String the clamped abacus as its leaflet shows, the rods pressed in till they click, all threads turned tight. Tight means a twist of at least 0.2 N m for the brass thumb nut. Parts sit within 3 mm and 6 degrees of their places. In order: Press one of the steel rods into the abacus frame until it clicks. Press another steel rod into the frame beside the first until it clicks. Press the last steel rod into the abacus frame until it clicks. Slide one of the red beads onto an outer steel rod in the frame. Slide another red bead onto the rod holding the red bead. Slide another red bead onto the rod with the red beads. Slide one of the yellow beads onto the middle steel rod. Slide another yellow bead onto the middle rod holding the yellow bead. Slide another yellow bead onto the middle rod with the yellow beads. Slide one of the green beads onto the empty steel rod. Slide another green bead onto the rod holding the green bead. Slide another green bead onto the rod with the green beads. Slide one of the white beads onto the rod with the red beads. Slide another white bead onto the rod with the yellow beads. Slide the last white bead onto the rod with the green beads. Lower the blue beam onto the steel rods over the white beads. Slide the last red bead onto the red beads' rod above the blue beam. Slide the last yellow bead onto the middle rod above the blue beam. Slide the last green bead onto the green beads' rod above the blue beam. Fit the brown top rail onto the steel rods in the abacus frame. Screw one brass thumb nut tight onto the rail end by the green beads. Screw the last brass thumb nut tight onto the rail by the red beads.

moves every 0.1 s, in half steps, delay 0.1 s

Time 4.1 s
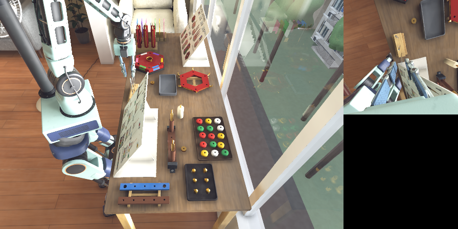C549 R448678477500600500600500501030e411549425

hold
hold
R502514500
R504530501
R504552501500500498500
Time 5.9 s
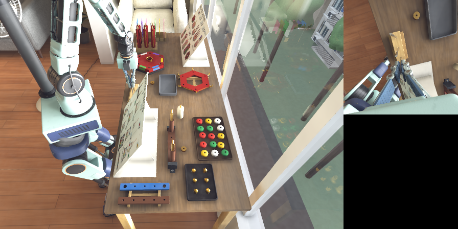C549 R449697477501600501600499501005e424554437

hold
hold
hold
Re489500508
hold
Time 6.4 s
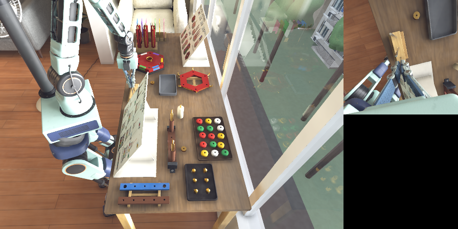C549 R449697477501600501600499501005e424554437

R500500500e482498511
Re480498514
R500488500
R500470500
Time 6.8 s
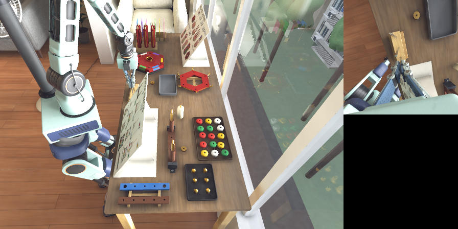C549 R449696477501600501600499501005e419553439

R500442500
R500414500
R502396498
R505392495
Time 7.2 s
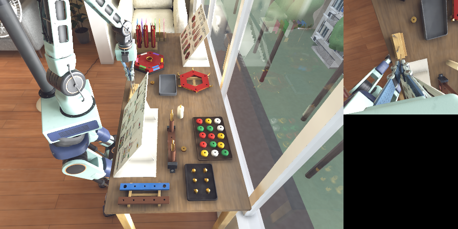C549 R449679477501600501600499501005e410549426

R510394486498500500500
R514396477
R521400468
R529406456e471500448
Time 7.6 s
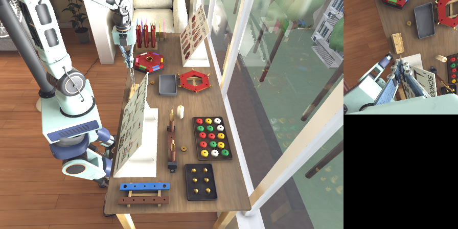C549 R452656472501600501600499501005e399547413

R535414445e481502449
R539422436e486504454
R544432429e485504464
R549440422
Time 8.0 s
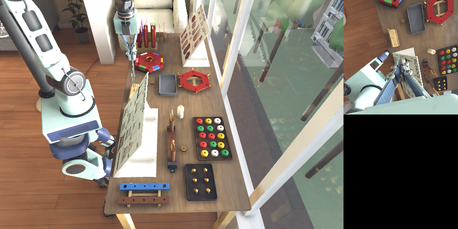C549 R460639458501600502600499501005e395548402

R552450418
R554460413
R553472411
R555482409
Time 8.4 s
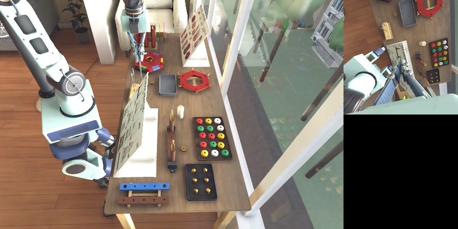C549 R469630442500600502600500501005e393548400

R557492409
R557500407498500498500
R555512409
R555522411
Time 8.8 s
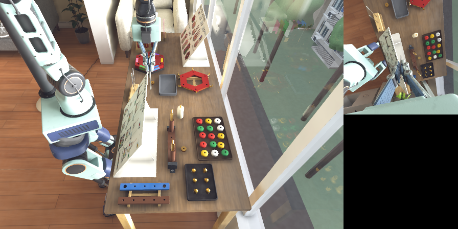C549 R483629419500600501600500501005e397548404

R554534413
R550546416
R547558423
R544570429
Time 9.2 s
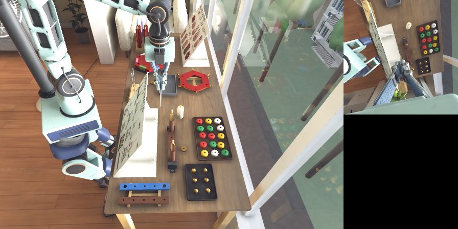C549 R493639400500600501600500501005e410548414

R539580436
R533586443e585522544
R528594452
R524602463
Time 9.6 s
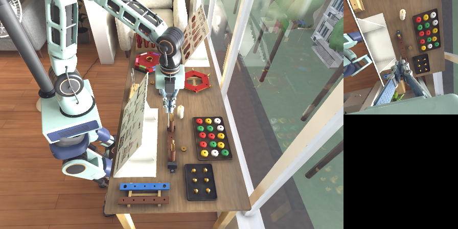C549 R501658387500600501600500501005e429553423

R516606475
R509610482
R506596491
R503578495e548530506
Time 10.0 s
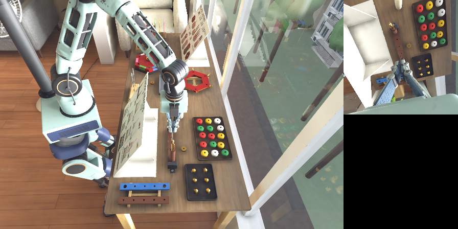C549 R504680383501600501600499501005e445560424

R502550498
R500526500
hold
R500502500
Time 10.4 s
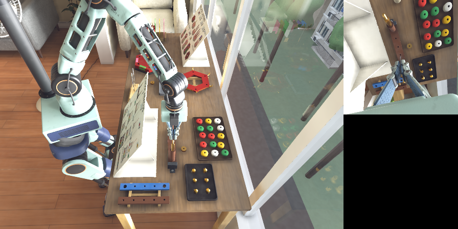C549 R504687382501600500600499501005e449563424

hold
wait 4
R498508502
R497516505
R498520502
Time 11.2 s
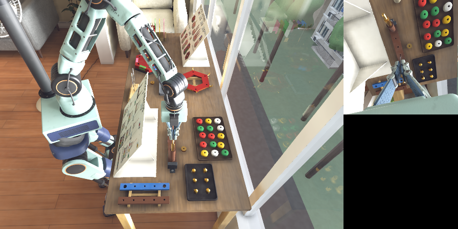C549 R504688383501600500600499501005e450563424

R500518500
R500522500
R500526500
R500524500
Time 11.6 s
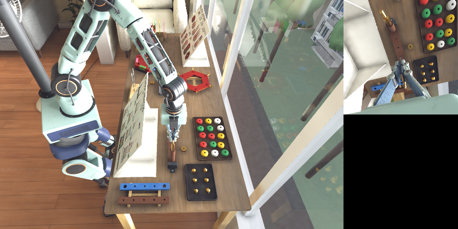C549 R504692383501600500600499501005e452565424

R498518500
R498516500
R500520500
R500520500500500502500
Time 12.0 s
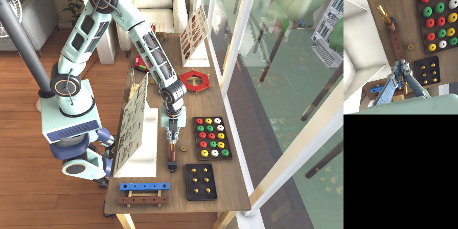C549 R504695383502600500600498501005e454566423

hold
hold
R500512500
R500508500
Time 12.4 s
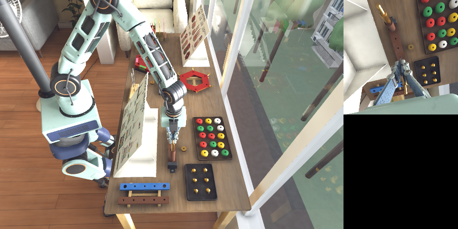C549 R504695383501600501600499501005e454566423

R500502500
R500498500
R500496500
hold
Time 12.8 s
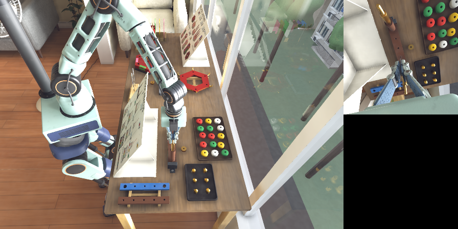C549 R504695383501600501600499501005e454566423

hold
R500500500
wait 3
R500500500500500500524
hold
hold
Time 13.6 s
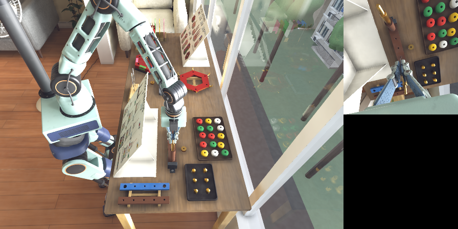C549 R504695383501600501600499501011e454566423

hold
hold
hold
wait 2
R500480500
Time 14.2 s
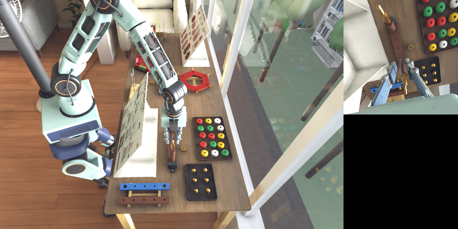C549 R504695383501600501600499501030e454566423

R500456500
R500428502
R499408504
R491402520
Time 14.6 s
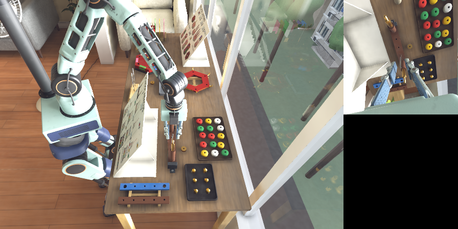C549 R504683383501600500600499501030e448562424

R479410540
R466428563e414464505
R459444578
R455454589
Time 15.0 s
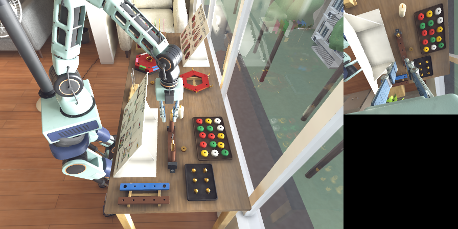C549 R498666393501600501600499501030e431553424

R451462592
R451470590
R451476592500500502500
R451480592
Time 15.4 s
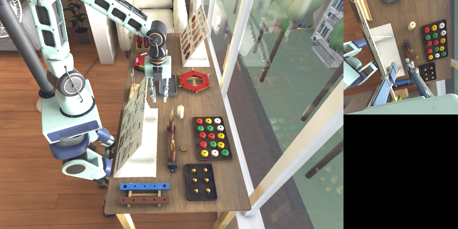C549 R488658413501600500600499501030e411548416

R450482596
R450486594
R450490594
R450494594
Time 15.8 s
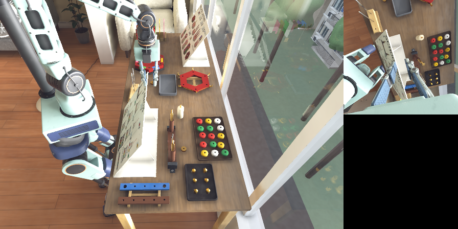C549 R476654437501600500600499501030e402547408

R448498595
R448504595
R448508597
R450514596
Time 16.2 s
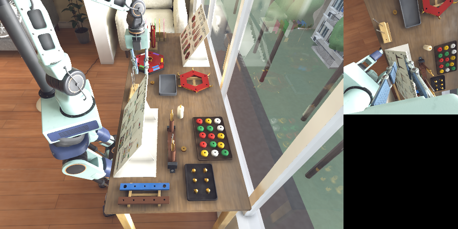C549 R465654458501600500600499501030e402547410

R453522592
R453532590
R455544587
R460560574
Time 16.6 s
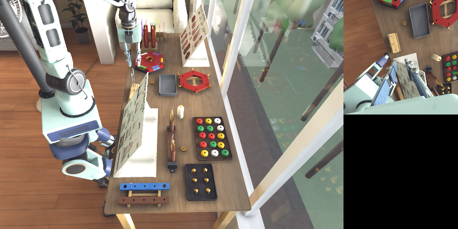C549 R454661478501600500600499501030e405548420

R468572561
R479572540
R490562522
R495538509
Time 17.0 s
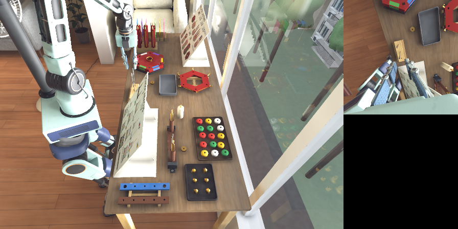C549 R449676487500600500600500501030e409550434

R498516502
R500506500
R502502500
hold
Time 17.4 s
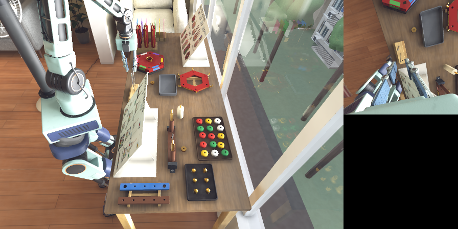C549 R449678488500600500600500501030e410551435

hold
hold
R500514500
R500530500
R500552502e509512539
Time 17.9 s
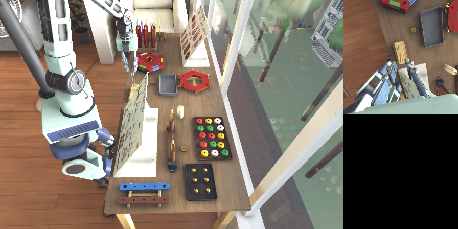C549 R449679488500600500600500501030e410551436

R500566500e513518550
R500568500
R500558500502500500500
R500534500
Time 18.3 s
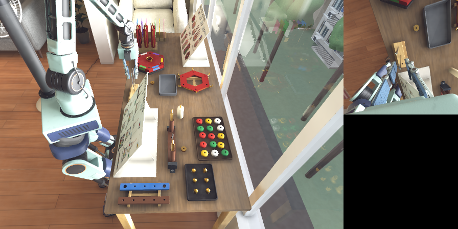C549 R449694488500600500600500501030e415556448

R500516498
hold
hold
hold
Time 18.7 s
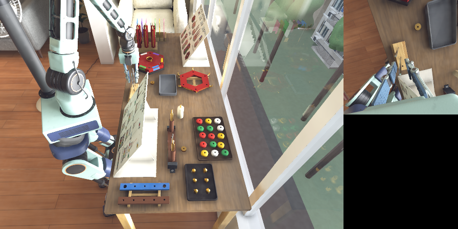C549 R449697488500600501600500501030e416556449

R500500500500500500470
hold
hold
hold
hold
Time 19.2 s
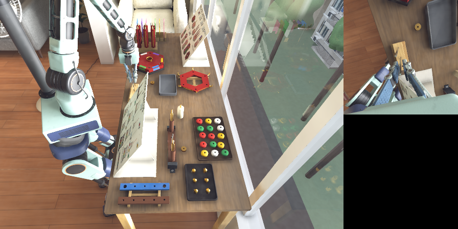C549 R449697488500600501600500501005e416556449

hold
hold
hold
R500482500
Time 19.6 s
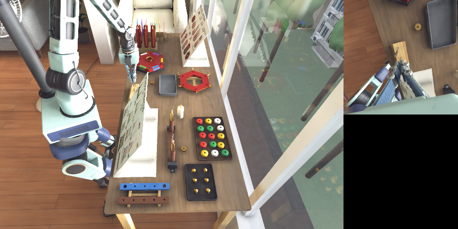C549 R449697488500600501600500501005e416556449

R500458500
R500428502
R500406500
R501394496
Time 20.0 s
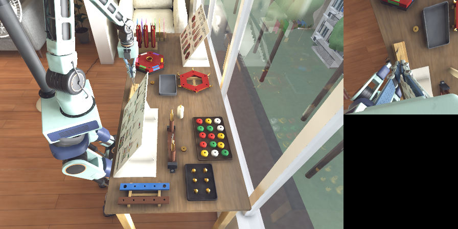C549 R449686488500600501600500501005e413553442

R506392491
R511396484
R516398475
R522402464
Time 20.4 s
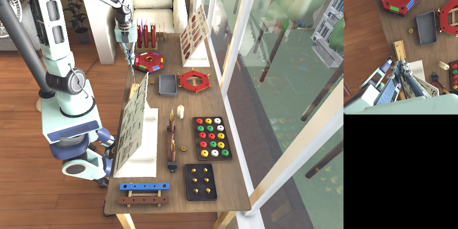C549 R451659484501600502600499501005e405548422

R530408452
R535418443
R541426432
R544436427
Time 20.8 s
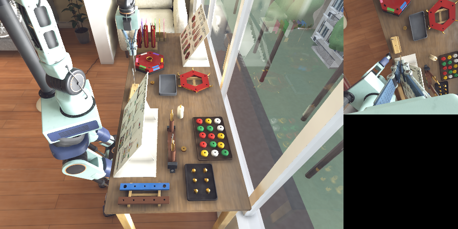C549 R459641472500600502600500501005e401547410

R547444423
R550456416e494502468
R553464411
R555474411
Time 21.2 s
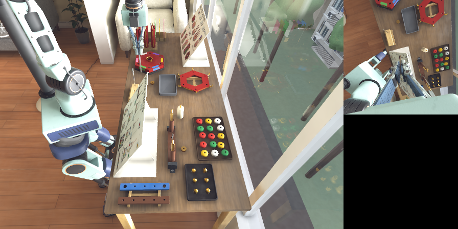C549 R469630453500600502600500501005e399548402

R555484409
R555496407
R555506407
R555516409
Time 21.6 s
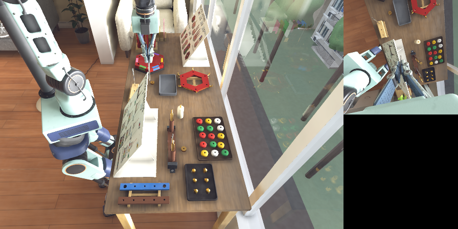C549 R481629433500600502600500501005e400548403

R553526411
R552540414
R548550418
R545562423
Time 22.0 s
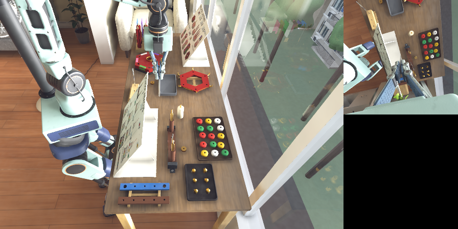C549 R492637414500600502600500501005e407548413

R541572432
R536580441e569516559
R531588448e577522553
R525598457e576528541
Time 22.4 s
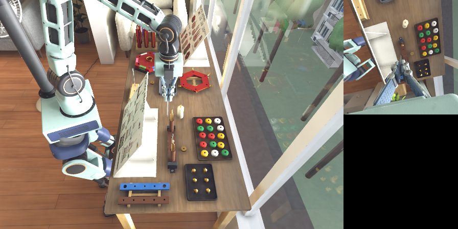C549 R499652401500600502600500501005e419550422

R520604466e576532529
R513604479e571532520
R508606486e568532514
R505590491e554530509
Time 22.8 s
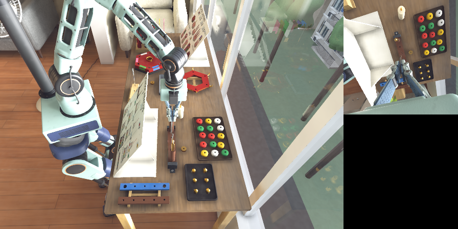C549 R503677394500600501600500501005e440559430

R501568496
R500538500
R500516502
hold
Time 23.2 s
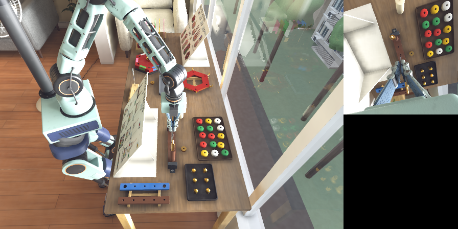C549 R504686393501600501600499501005e446562431

hold
R500500500
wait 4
R500508500
R500518500
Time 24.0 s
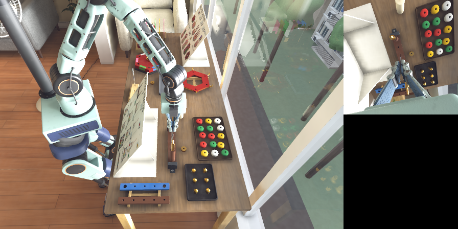C549 R504688393501600501600499501005e447563431

R500520500
R500518500
R498522500
R500526500
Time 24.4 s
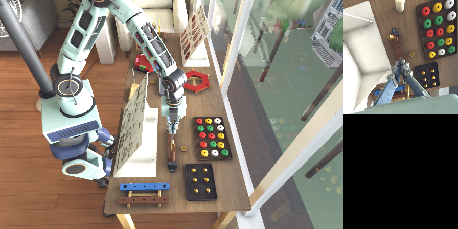C549 R504692393501600501600499501005e450565430

R500522500
R500518500
R498516500
R500520500
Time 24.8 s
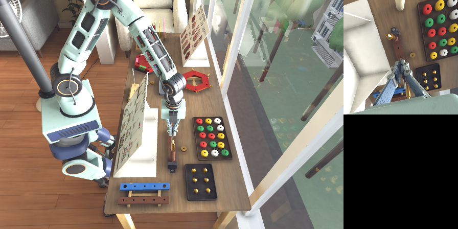C549 R504695393501600501600499501005e452566430

R500522500
hold
hold
hold
R500510500
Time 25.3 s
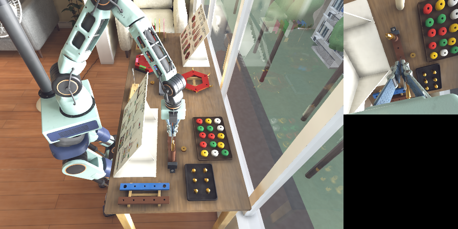C549 R504696393501600501600499501005e452566430

R500506500
R500500500
R500496500
hold
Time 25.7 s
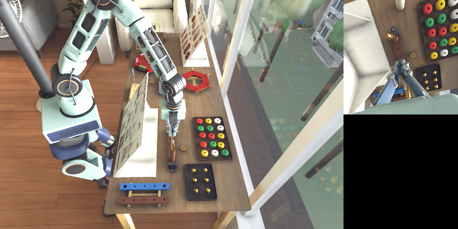C549 R504696393501600501600499501005e452566430

hold
R500500500
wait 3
R500500500500500500524
hold
hold
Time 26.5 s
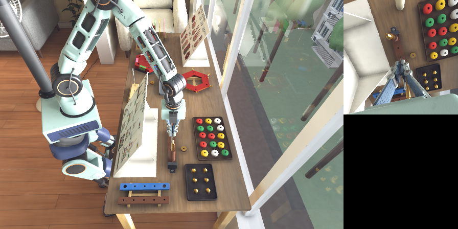C549 R504696393501600501600499501009e452566430

hold
hold
hold
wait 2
R500480500
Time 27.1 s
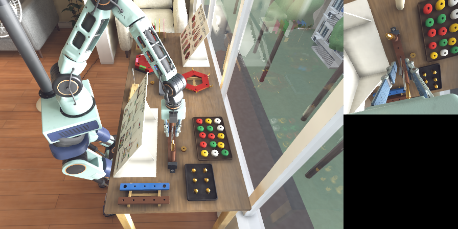C549 R504696393501600501600499501030e452566430

R500456500
R500426502
R499408504
R491402520
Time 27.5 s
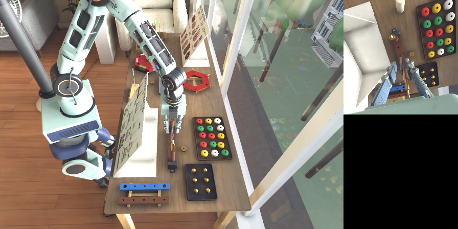C549 R504684393501600501600499501030e442560429

R483408540e421464500
R470428560e416468497
R459442578e412468483
R453454590
